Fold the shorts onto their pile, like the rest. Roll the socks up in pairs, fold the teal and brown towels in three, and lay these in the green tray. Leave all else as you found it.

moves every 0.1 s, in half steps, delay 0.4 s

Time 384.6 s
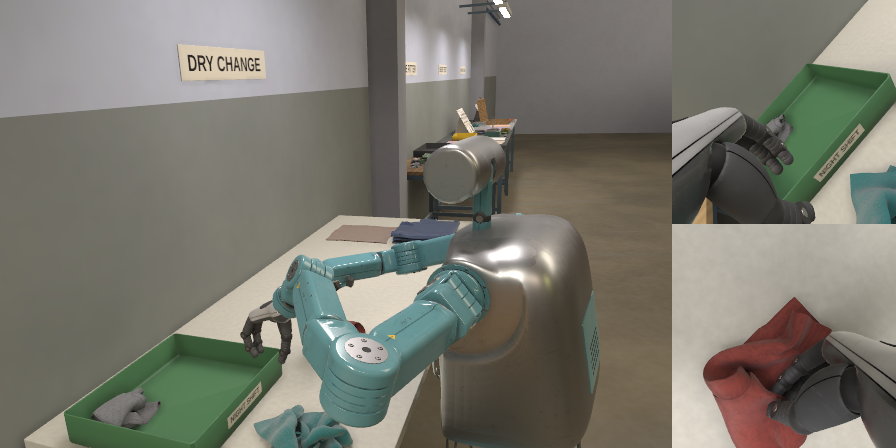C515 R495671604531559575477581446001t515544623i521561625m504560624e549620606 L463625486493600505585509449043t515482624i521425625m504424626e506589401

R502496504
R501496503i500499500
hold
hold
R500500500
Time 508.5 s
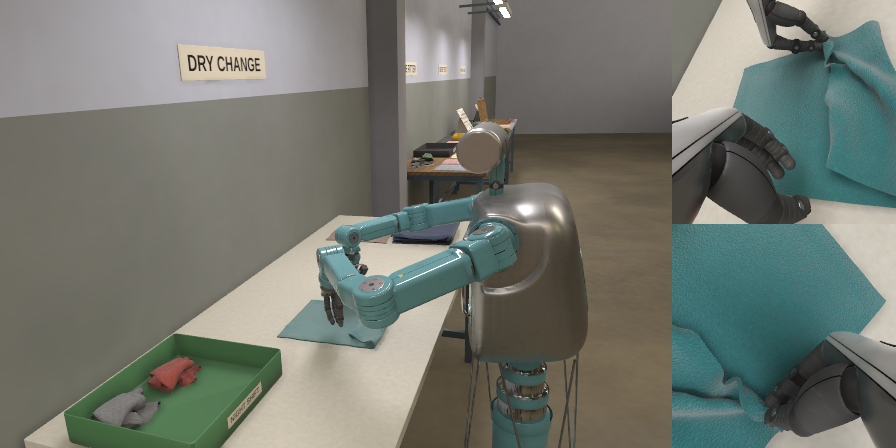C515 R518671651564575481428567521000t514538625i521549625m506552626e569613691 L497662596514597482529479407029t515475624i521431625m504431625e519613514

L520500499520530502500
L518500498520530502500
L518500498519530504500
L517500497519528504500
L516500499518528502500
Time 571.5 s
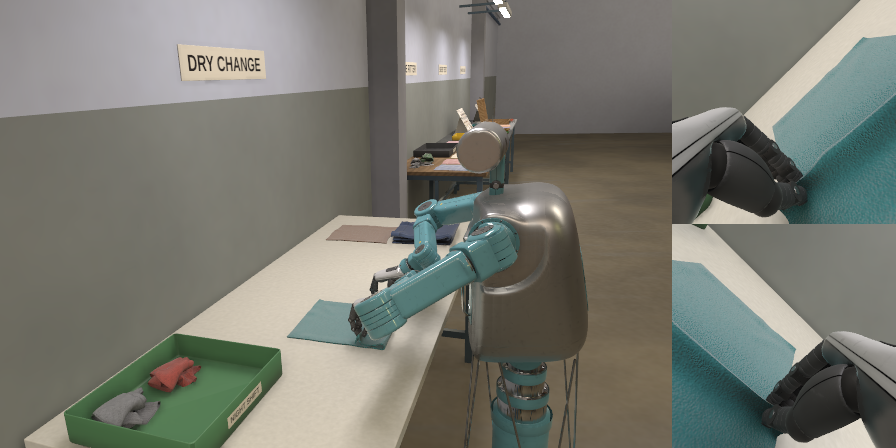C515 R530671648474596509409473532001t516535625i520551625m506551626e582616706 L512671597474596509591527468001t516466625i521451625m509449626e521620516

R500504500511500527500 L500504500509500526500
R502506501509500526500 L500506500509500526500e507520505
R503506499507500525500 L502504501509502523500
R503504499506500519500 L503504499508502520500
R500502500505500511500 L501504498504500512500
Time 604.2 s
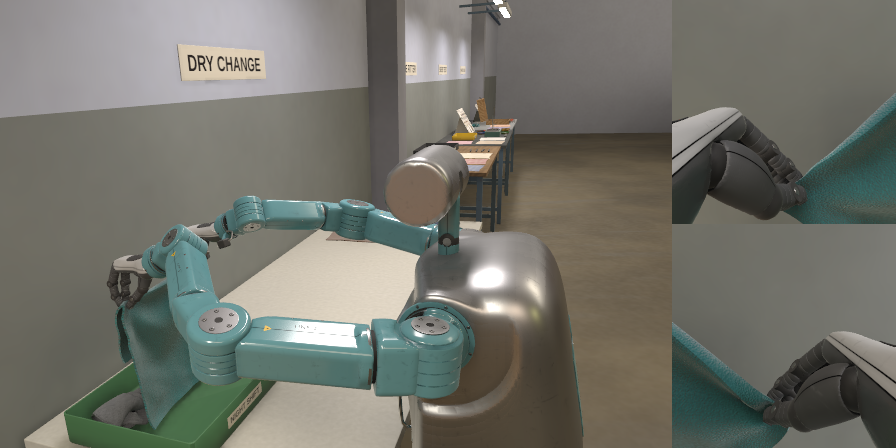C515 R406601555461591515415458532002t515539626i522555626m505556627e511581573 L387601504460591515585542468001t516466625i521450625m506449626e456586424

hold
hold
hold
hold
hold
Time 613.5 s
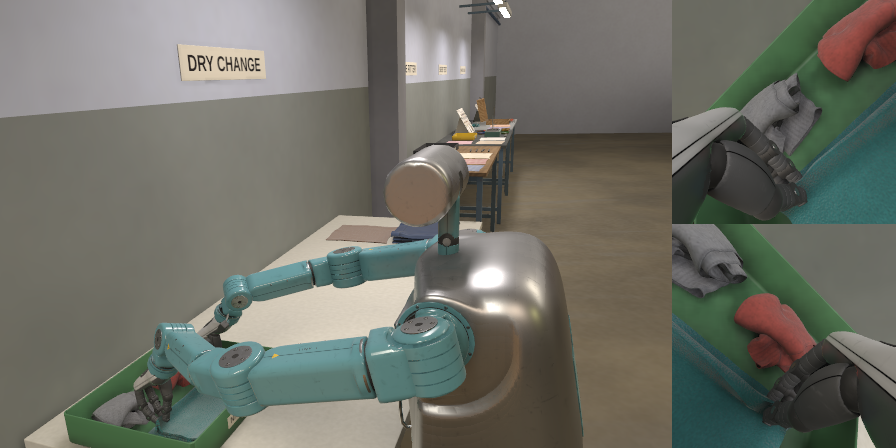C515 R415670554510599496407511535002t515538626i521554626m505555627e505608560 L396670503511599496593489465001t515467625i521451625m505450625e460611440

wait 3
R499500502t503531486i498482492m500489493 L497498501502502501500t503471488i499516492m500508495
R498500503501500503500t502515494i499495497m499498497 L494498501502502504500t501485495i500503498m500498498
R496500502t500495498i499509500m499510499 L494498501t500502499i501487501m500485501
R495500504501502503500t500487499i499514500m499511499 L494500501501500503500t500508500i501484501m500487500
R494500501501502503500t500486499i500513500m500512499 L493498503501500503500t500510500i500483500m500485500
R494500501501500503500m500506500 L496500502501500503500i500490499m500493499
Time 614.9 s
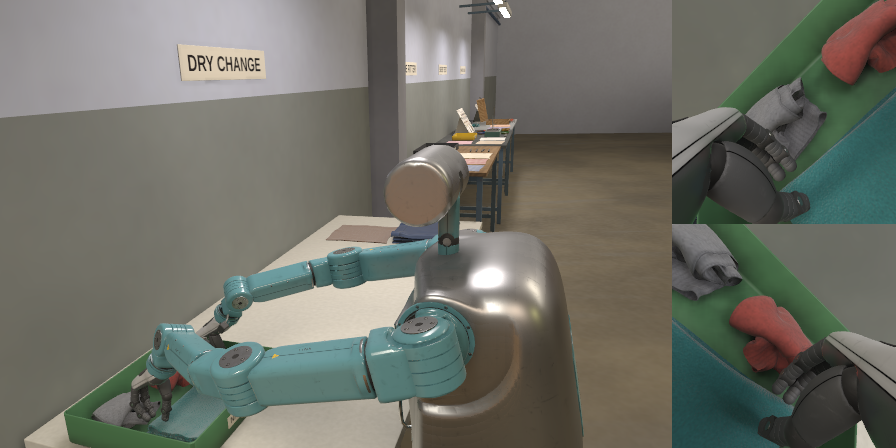C515 R414670554507600497407508536026t515527624i521568626m504568625e505609560 L395670503507600497593492464025t515473624i521433626m504433625e460611440

R497498501 L499498502
R500498500
R500498500
hold
hold
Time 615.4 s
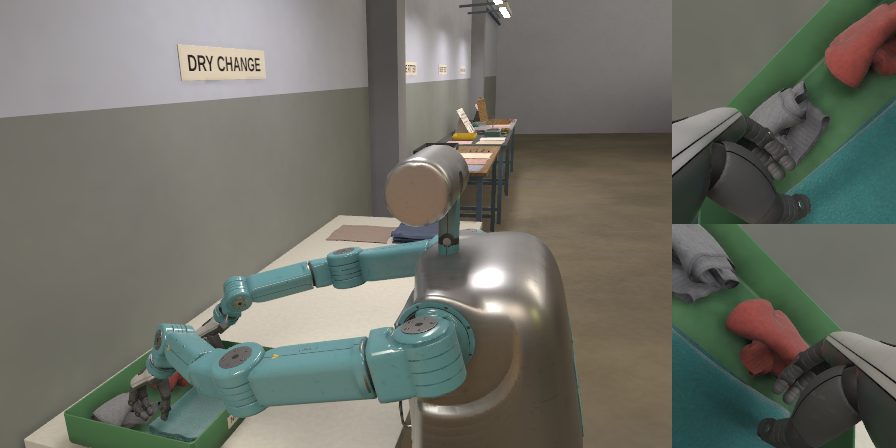C515 R413669555505600498407505535027t515525624i521568625m504568625e504609560 L393669504505600498593495464027t515475624i521432625m504432625e460611440

R494486501502500504500 L493486503502500504500
R491472503503500507500 L491472503503500507500
R493462503503500509500 L492462502503498509500
R498456499504500512500 L498458499503498509500
R507450497504500512500e514474543 L507452497505500511500e487480462
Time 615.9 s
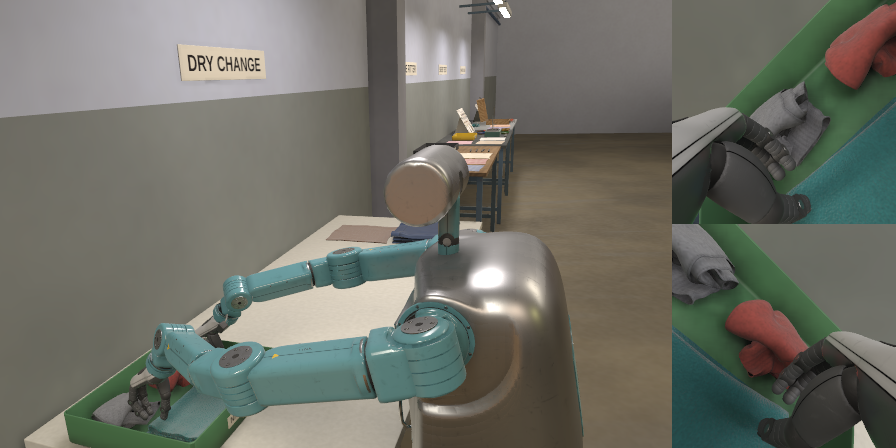C515 R413669555505600498407505535027t515526624i521568625m504568625e504608560 L393669504505600498593495464027t515475624i521433625m504432625e460611440

R513448495505500511500 L513448495504500512500
R519448494505500511500 L517450492504500512500
R522450493503498509500 L520450492505500511500
R525456493503500509500 L524456490503500509500
R526458491503500509500 L527460489502500508500
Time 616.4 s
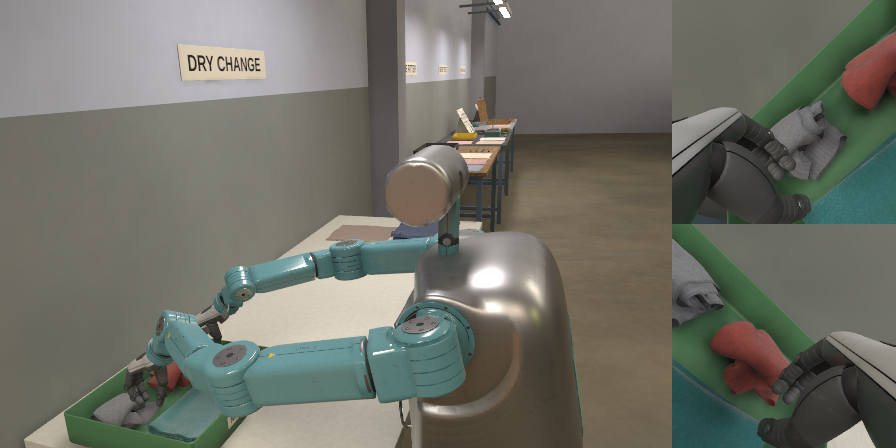C515 R411659555496600501407496535027t515526624i521568625m504568625e506604566 L392659504496600502594504465027t515475624i521433625m504432625e458607434

R524466490502500508500 L526466491503500507500
R522472493501500506500 L522472493504500505500
R513484495 L512484496
L506494499
hold
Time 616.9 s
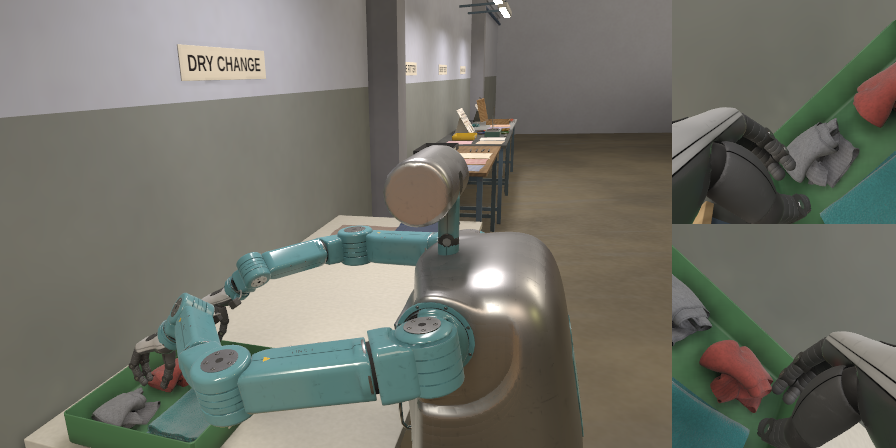C515 R417646553486599505407485535027t515526624i521568625m504568625e512599576 L397646502486599505593515465027t515475624i521433625m504432625e456604424

hold
hold
B500498500
B500495500
B500491500
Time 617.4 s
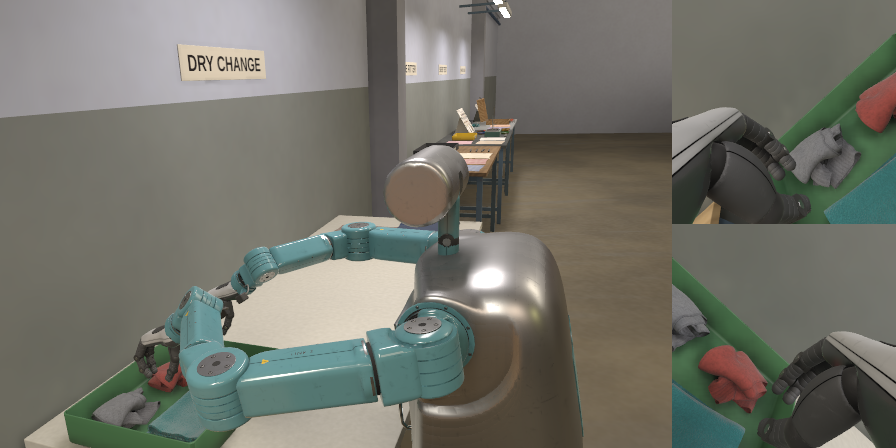C515 R420642552484598506408483535027t515526624i521568625m504568625e513598579 L401642501484598506592517466027t515475624i521433625m504432625e456603420

B500488500
B500485500
B499482500
B499478500
B500475500
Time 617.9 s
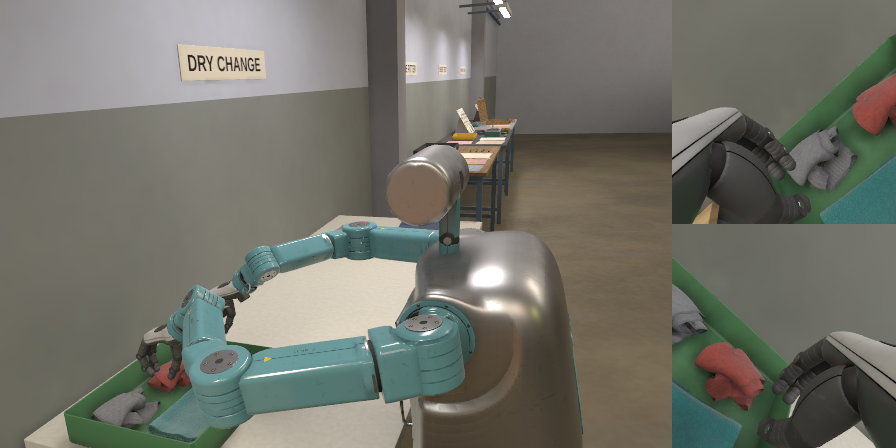C515 R421642554484598506408483535027t515526624i521568625m504568625e514598581 L401642504484598506592517466027t515475624i521433625m504432625e457603422

B500471500
B499468500
B499465500
B499463499
B499460499
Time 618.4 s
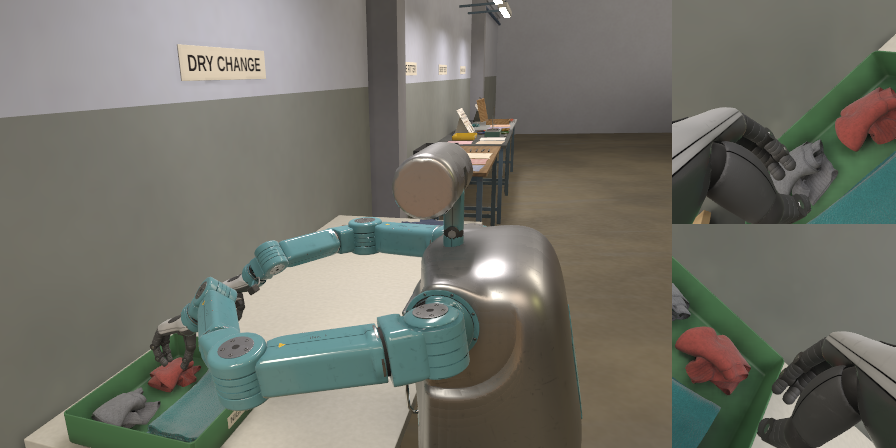C515 R425642565484598506408483535027t515526624i521568625m504568625e518598591 L406642514484598506592517466027t515475624i521433625m504432625e461603432

B499457500
B500454500
B500451500
B499448500
B499446500
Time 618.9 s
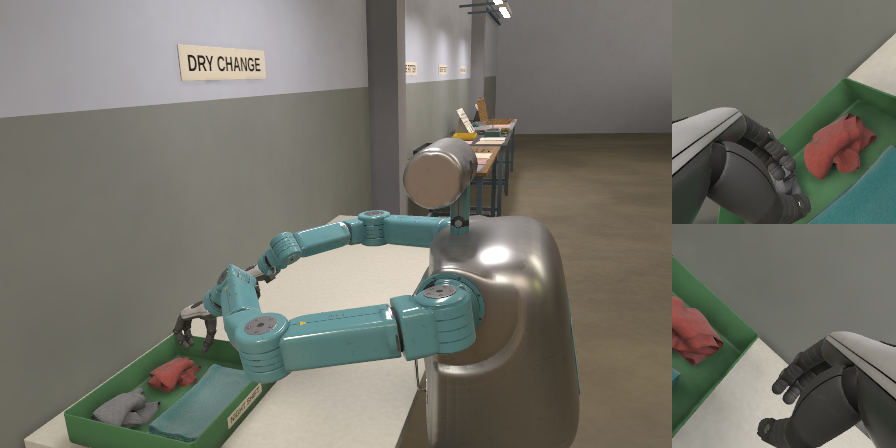C515 R433642584484599506408483535027t515526624i521568625m504568625e526598609 L414642533484599506592517466027t515475624i521433625m504432625e468603450

B499444500
B499441499
B498439499
B498437500
B499435500
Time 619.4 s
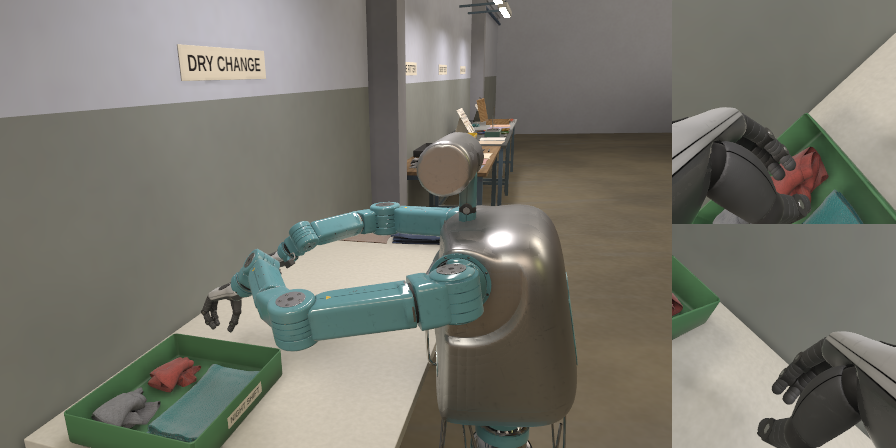C515 R443642610484598506408483535027t515526624i521568625m504568625e536598635 L424642560484598506592517466027t515475624i521433625m504432625e478603476

B499434500
B499432500
B499431499
B499429499
B499428500
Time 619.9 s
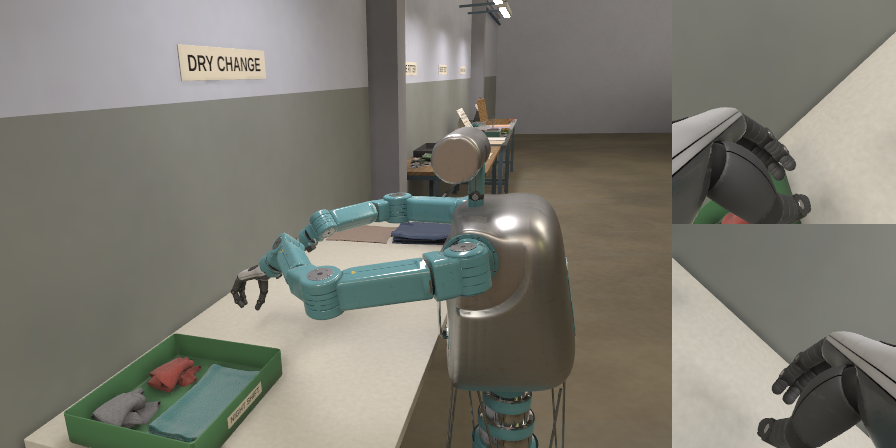C515 R455642639484598506408483535027t515526624i521568625m504568625e549598666 L436642588484598507592517465027t515475624i521433625m504432625e491603507

B499427500
B498426500
B498425499
B498425499
B499425500
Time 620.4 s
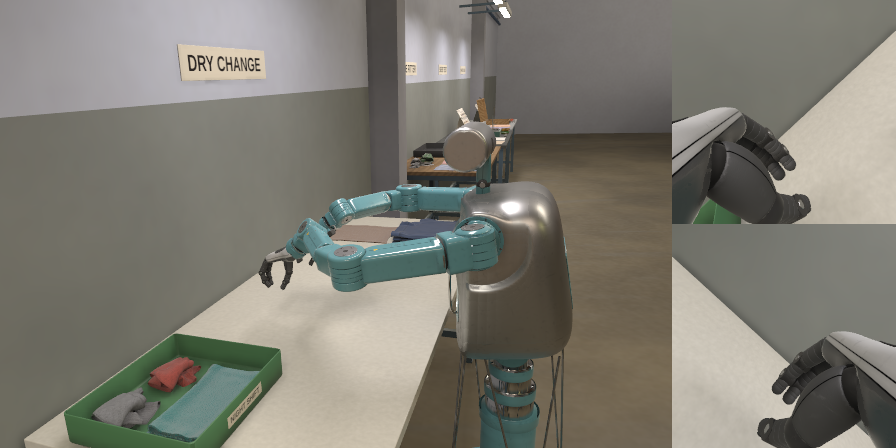C515 R471642679484598506408483535027t515526624i521568625m504568625e563598702 L451642628484599506592517465027t515475624i521433625m504432625e505603543

B499424500
B499424500
B498424499
B498424499
R500500500 B499425500
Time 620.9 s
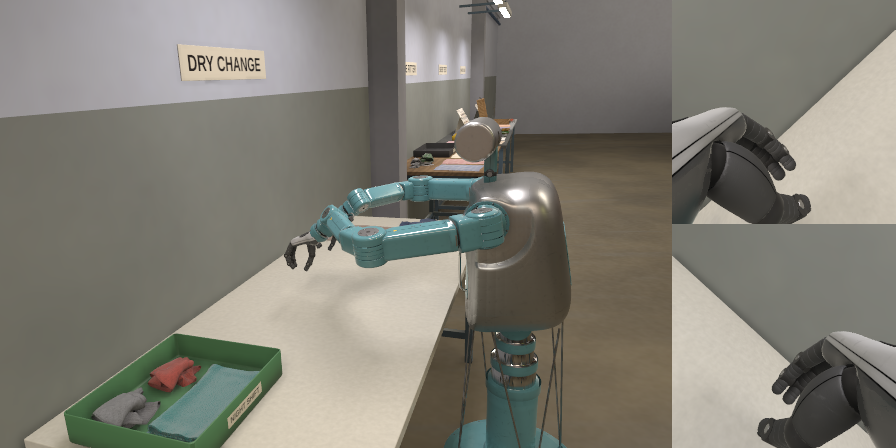C515 R486642717484598506408483535027t515526624i521568625m504568625e579598740 L467642666484598506592517465027t515475624i521433625m504432625e521603581

B499425500
B499426500
B499427500
B499428499
L498500499 B498428499
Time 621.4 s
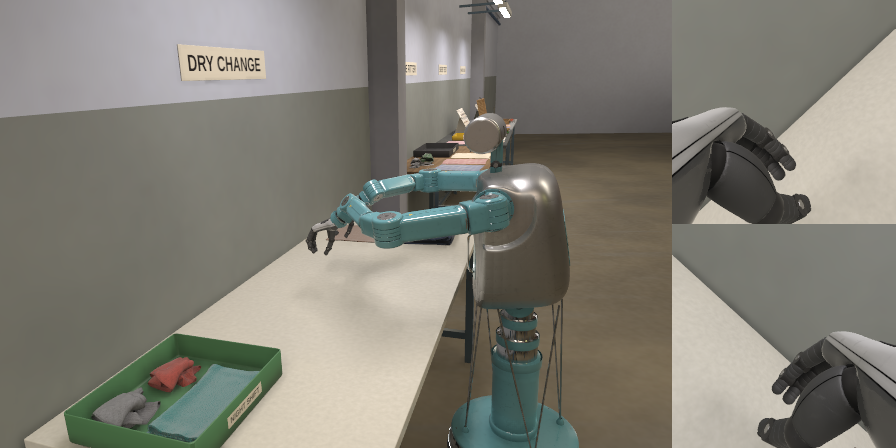C515 R502642756484598506408483535027t515526624i521568625m504568625e595598779 L483642705484598506592517465027t515475624i521433625m504432625e536603620

B498430500
B499431500
B499433500
B499435500
B499437499
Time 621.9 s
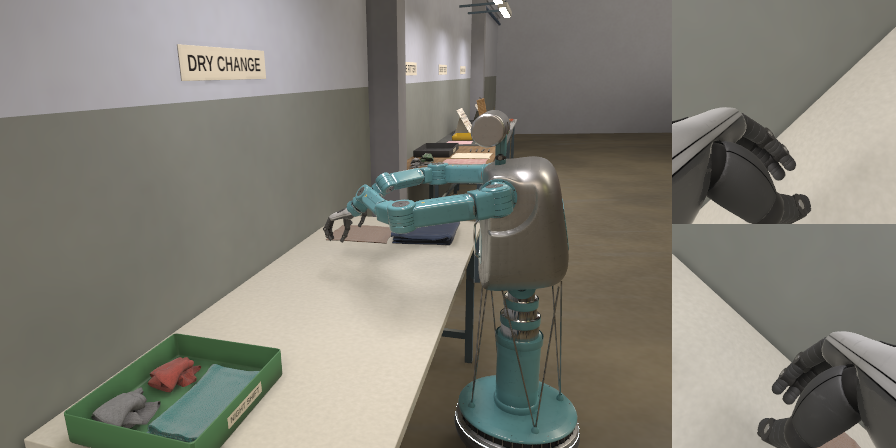C515 R516643790484599506408483536027t515526624i521568625m504568625e610598816 L496642739484599506592517465027t515475624i521433625m504432625e551603658

B499438499
B499440500
B499443500
B499445500
B499448500
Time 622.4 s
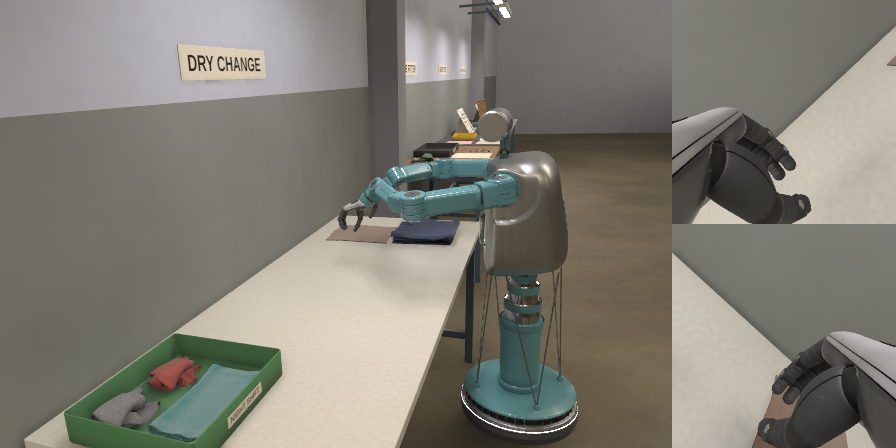C515 R530642824484598506408483536027t515526624i521568625m504568625e624598850 L510642773484598507592517465027t515475624i521433625m504432625e565603692

B499450500
B499453499
B499455499
B499458500
B499461500
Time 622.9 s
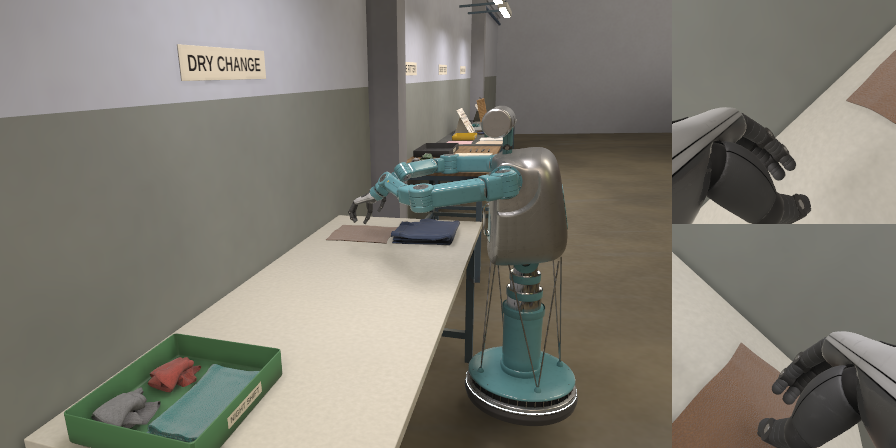C515 R542642853484598506408483536027t515526624i521568625m504568625e636598879 L522642802484598506592517465027t515475624i521433625m504432625e577603721

B499465500
B500468500
B500470500
B499473500
B499477500
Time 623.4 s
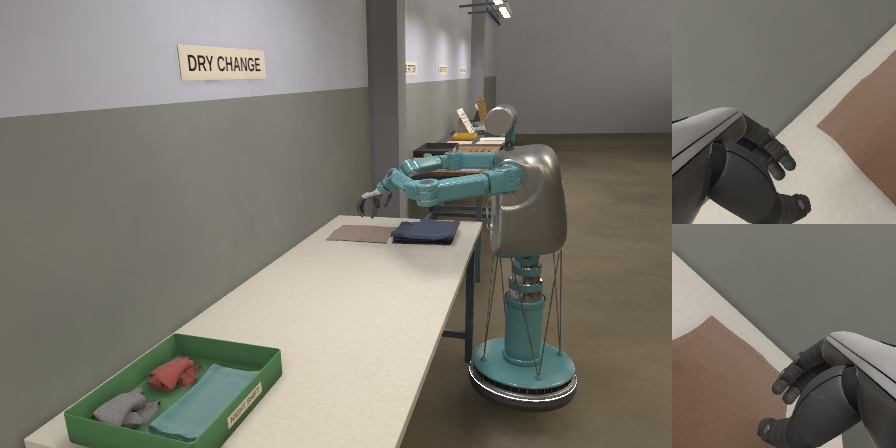C515 R552642877484598506408483536027t515526624i521568625m504568625e645598901 L532642826484598507592517465027t515475624i521433625m504432625e586603743

B500481500
B500484500
B500487500
B500490500
B500494500
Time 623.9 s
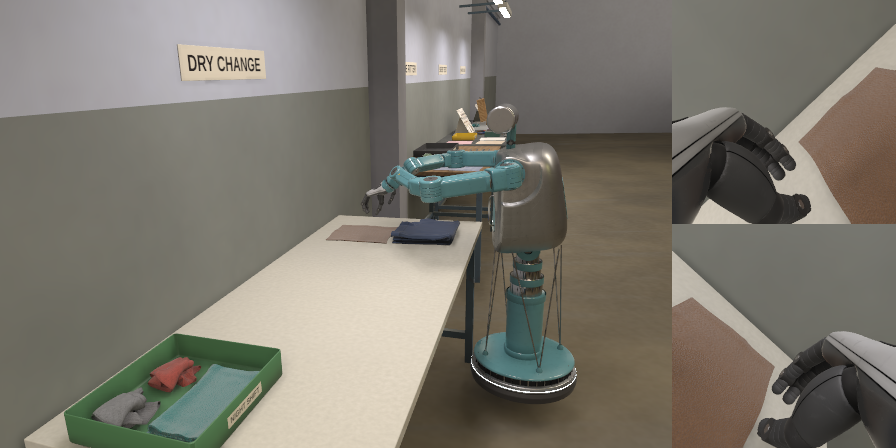C515 R558642891484598506408483536027t515526624i521568625m504568625e651598916 L538642840484598507592517465027t515475624i521433625m504432625e592603757

B500497500
hold
hold
R493512500499500497500t500498500i500502500m500502500 L496512502499500497500t500502500i500497500m500498500
R484526501498498496500t500493500i500508500m500508500 L492526502498498496500t500507500i500492500m500492500
